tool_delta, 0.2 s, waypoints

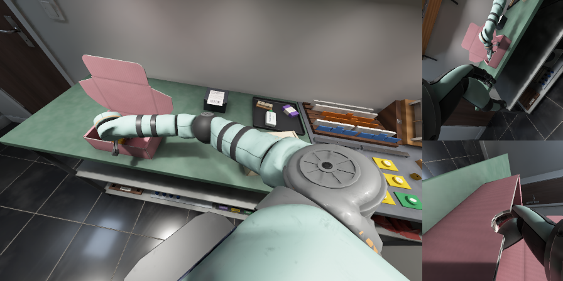R -349 496 385, 12 88 46, -97 0 26, 63, tips 13 1 105, 18 77 105, 3 77 105. L -473 341 -53, -14 96 22, -32 17 -93, 43, tips 12 -11 104, 18 -67 105, 3 -67 105. Base. Head -36 47. Camera 514, 6 79 61, 100 -7 0

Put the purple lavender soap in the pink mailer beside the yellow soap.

R490499481500500500501t500500500i500500500m500500500 L500500500500500500501t500500500i500500500m500500500 B500500500 E501500
